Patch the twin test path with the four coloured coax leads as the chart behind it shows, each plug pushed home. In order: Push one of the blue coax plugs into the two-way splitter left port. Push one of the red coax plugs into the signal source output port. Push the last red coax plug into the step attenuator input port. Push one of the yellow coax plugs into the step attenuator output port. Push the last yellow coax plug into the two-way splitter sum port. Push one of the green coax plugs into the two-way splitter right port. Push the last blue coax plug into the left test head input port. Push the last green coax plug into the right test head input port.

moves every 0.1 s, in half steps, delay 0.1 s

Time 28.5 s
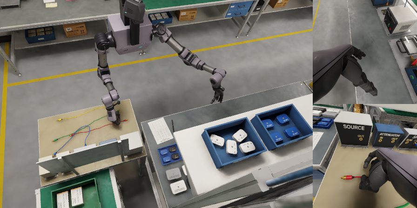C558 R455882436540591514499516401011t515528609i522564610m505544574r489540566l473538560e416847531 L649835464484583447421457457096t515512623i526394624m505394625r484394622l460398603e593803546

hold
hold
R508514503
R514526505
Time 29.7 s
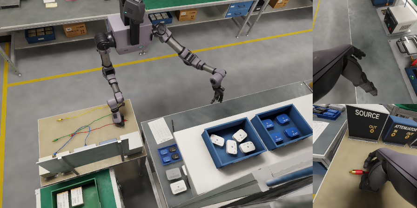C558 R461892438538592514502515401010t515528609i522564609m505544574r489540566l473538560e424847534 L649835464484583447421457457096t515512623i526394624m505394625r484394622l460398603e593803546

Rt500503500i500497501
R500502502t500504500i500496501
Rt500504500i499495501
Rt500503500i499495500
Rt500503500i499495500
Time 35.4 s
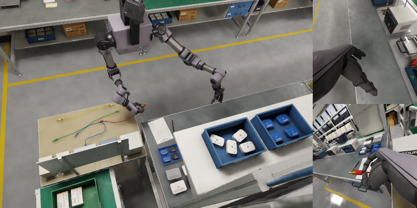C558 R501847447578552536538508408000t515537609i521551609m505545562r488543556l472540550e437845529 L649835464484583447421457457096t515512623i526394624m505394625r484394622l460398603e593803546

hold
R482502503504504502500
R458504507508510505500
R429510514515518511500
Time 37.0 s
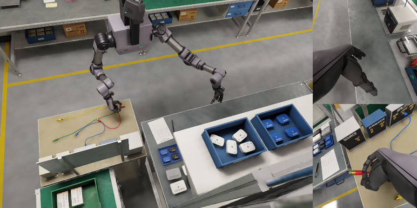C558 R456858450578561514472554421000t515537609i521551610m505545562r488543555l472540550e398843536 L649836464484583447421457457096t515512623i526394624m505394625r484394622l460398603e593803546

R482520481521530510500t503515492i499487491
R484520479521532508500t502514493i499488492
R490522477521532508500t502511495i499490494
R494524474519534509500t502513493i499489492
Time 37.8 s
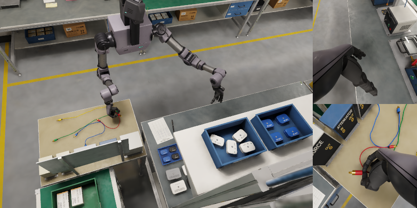C558 R451868438573569496436566461000t515537609i521551610m505545562r488543556l472540550e417846525 L649836464484583447421457457096t515512623i526394624m505394625r484394622l460398603e593803546

R518528454511534513500t503515492i499487491
R524528452507534515500t503516491i499486490
R526528452507534517500t503518490i499484489
R530526453505530518500
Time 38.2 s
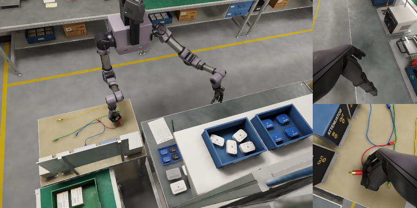C558 R455874428563576484423561483000t515537609i521551610m505545562r488543556l472540550e432845517 L649836464484583447421457457096t515512623i526394624m505394625r484394622l460398603e593803546

R532522453503528518500
R534522453504526520500
R532520455506524520500
R527516464505520516500
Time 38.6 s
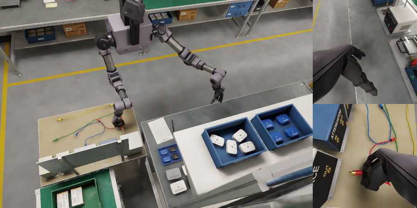C558 R461879418549584477414551502000t515537609i521551610m505545562r488543556l472540550e445839507 L649835464484583447421457457096t515512623i526394624m505394625r484394622l460398603e593803546

R520512474503516512500
R509506487
R502502496500502502500t502513493i499488492
Rt501509496i499492495r500500499
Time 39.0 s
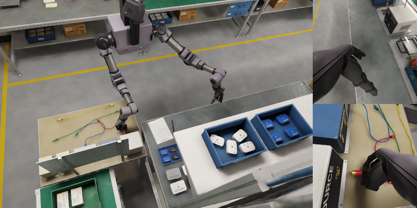C558 R464881413541588474411545511000t515537609i521551610m505545562r488543556l472540550e449836502 L649835464484583447421457457096t515512623i526394624m505394625r484394622l460398603e593803546

hold
hold
R500500502
hold
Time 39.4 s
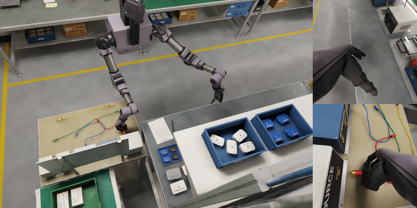C558 R464881413541588474411544511000t515537609i521551610m505545562r488543555l472540550e449836502 L649835464484583447421457457096t515512623i526394624m505394625r484394622l460398603e593803546

hold
R503500488502500500500
R506500477
R506496473502500502500
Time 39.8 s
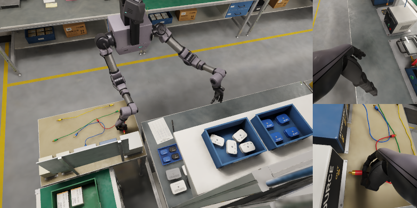C558 R465882412541588475411544511000t515537609i521551610m505545562r488543555l472540550e449835499 L649836464484583447421457457096t515512623i526394624m505394625r484394622l460398603e593803546

R506498477502498502500
R505498484
R503500488
R503498490
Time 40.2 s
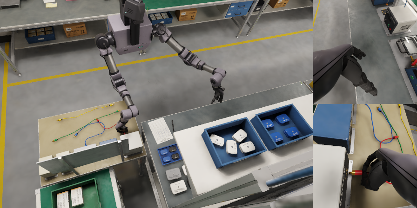C558 R466881408540589477411543511000t515537609i521551610m505545562r488543555l472540550e450833495 L649835464484583447421457457096t515512623i526394624m505394625r484394622l460398603e593803546

R503498490
R505496488
R505496486t502511495i499490494r500500501
R507494483t502513493i499489492
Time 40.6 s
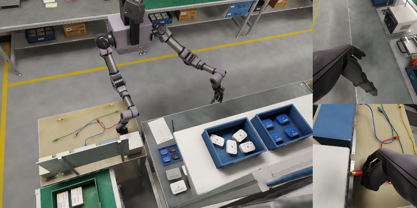C558 R466881406540589477411543511000t515537609i521551610m505545562r488543555l472540550e450832493 L649836464484583447421457457096t515512623i526394624m505394625r484394622l460398603e593803546

R507492481t503514492i499487491
R508490479t503516492i499486490
R508490477t503517491i499484489
R510488477t504517490i499483488
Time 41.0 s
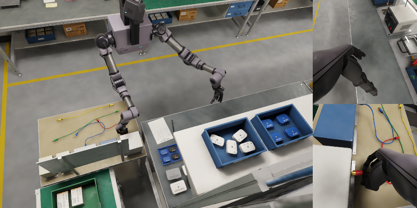C558 R466881405540589477411543512000t515538609i521551610m505545562r488543556l472540550e451831492 L649836465484583447421457457096t515512623i526394624m505394625r484394622l460398603e593803546

R509490481t503517490
R509490481
R507492481
R505496488
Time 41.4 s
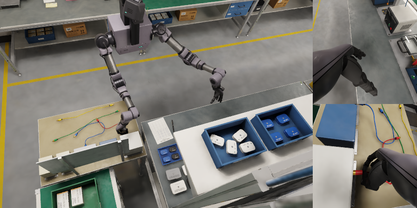C558 R467881405540589477411543512000t515538609i521552610m505545562r488543556l472540550e451830491 L649836465484583447421457457096t515512623i526394624m505394625r484394622l460398603e593803546

R504498494
R502500498
R500500500
R500500500
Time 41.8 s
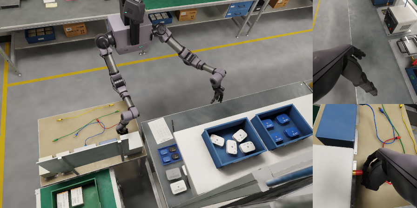C558 R467881405540588476411544511000t515538609i521551610m505545562r488543556l472540550e451831493 L649836464484583447421457457096t515512623i526394624m505394625r484394622l460398603e593803546

hold
Rt502513493i499487492
Rt501508496i499491495r500500499
hold
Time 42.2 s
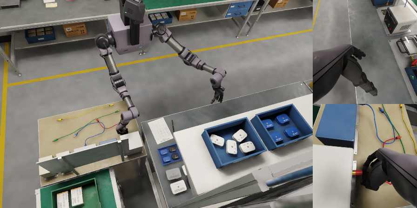C558 R467881405540588476411544511000t515538609i521551610m505545562r488543556l472540550e451831493 L649835464484583447421457457096t515512623i526394624m505394625r484394622l460398603e593803546

hold
Rt502509495
hold
hold
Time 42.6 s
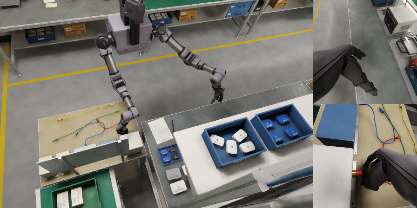C558 R467881405540588476411544511000t515537609i521551610m505545562r488543555l472540550e451831493 L649836464484583447421457457096t515512623i526394624m505394625r484394622l460398603e593803546

hold
hold
hold
hold
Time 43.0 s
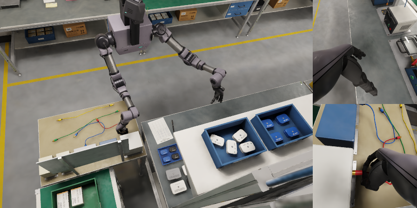C558 R467881405540588476411544511000t515537609i521551610m505545562r488543555l472540550e451831493 L649836464484583447421457457096t515512623i526394624m505394625r484394622l460398603e593803546

hold
hold
hold
hold
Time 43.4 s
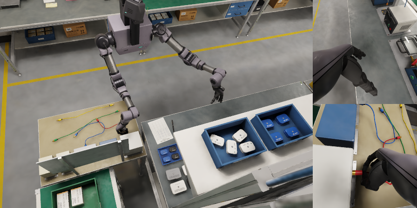C558 R467881405540588476411544511000t515537609i521551610m505545562r488543555l472540550e451831493 L649835464484583447421457457096t515512623i526394624m505394625r484394622l460398603e593803546

hold
Rt502508496i500493495m500500501r500499501l500500501
R500500502t501502498i500501498m500499505r500498504l500499504
Rt501494499i501510499m500498508r501496507l500499504
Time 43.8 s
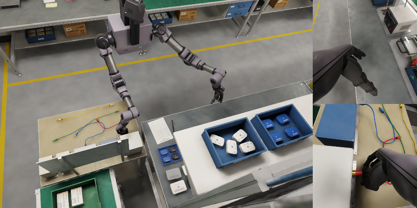C558 R467881405540588476411544511000t515537609i521551610m505545563r488543556l472540551e451831493 L649835464484583447421457457096t515512623i526394624m505394625r484394622l460398603e593803546

Rt500490501i501513500m500500506r500499506l501498506
Rt500490501i501512501m500500506r500499506l500498506
Rt500495500i501505500m500500505r500500505
Rt500499499
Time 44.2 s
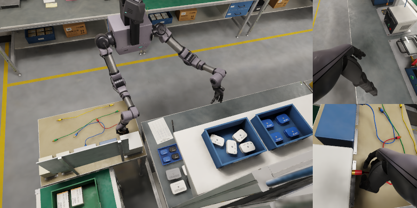C558 R467881405540588476411544511012t515527609i523565610m505543572r489540564l473537559e451831493 L649836464484583447421457457096t515512623i526394624m505394625r484394622l460398603e593803546

Rr500500501
hold
R500500502
hold
R498502504
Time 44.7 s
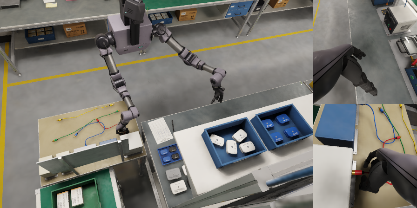C558 R467881405540588476411544511012t515527608i523565609m505543574r489540566l473537560e451832493 L649835464484583447421457457096t515512623i526394624m505394625r484394622l460398603e593803546

R496496502502496498500
R490486503502488496500
R482474501502476494500
R474462500503462492500
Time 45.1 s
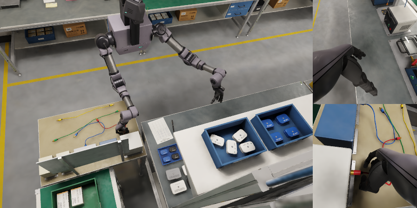C558 R465879406543588480411545506012t515527608i523565609m505543574r489540566l473537560e448833494 L649835464484583447421457457096t515512623i526394624m505394625r484394622l460398603e593803546

R468458501503452492500
R466464503497448492500
R464474507492446495500
R465482511488446497500
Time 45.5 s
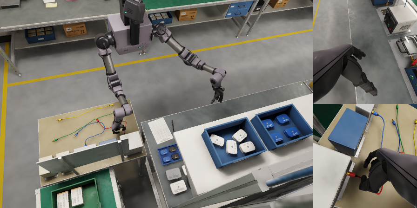C558 R459871407552585496417550476012t515527608i523565609m505543574r489540566l473537560e438836495 L649835464484583447421457457096t515512623i526394624m505394625r484394622l460398603e593803546

R465484509488448497500
R467486509486448495500
R467486509485448493500
R467490513485448491500
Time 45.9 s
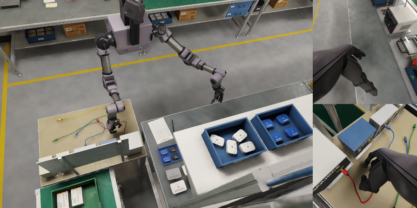C558 R452868410554584508435547441012t515527608i523565609m505543574r489540566l473537560e425840499 L649835464484583447421457457096t515512623i526394624m505394625r484394622l460398603e593803546

R469490511487448491500
R469492511487448491500
R469492509489448491500
R467494511491448491500
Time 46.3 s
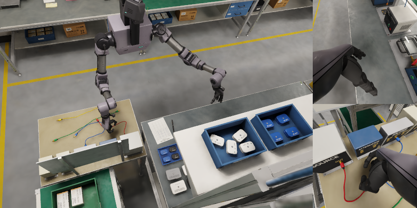C558 R445866412553582521465544417012t515527608i523565609m505543574r489540566l473537560e407839500 L649835464484583447421457457096t515512623i526394624m505394625r484394622l460398603e593803546

R469496509491448493500
R469498509491448493500
R471500508494448495500
R469502509494446496500
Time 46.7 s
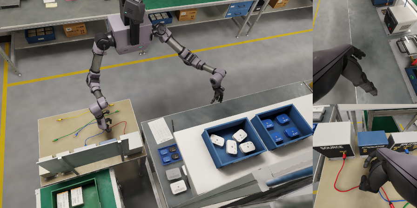C558 R439865415546582535501539408012t515527608i523565609m505543574r489540566l473537560e392834498 L649835464484583447421457457096t515512623i526394624m505394625r484394622l460398603e593803546

R471504508492446497500
R471504510492446497500
R471506510492448499500
R471508510490448501500
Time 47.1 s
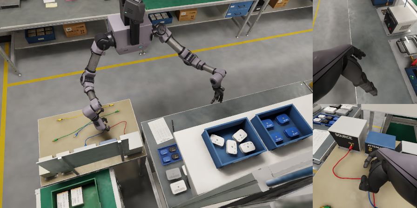C558 R432866418531583546537534414012t515527608i523565609m505543574r489540566l473537560e385829494 L649836464484583447421457457096t515512623i526394624m505394625r484394622l460398603e593803546

R473510510488446501500
R473512512488448501500
R473512512486448501500
R473514512486448499500
